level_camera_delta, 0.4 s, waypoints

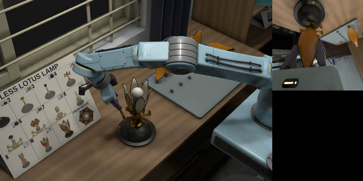R -61 939 998, 46 87 16, -26 -5 97, 53. Base. Camera 1139, 1 67 74, 100 -2 0

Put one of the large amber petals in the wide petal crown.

R500501500500500500510 B500500500
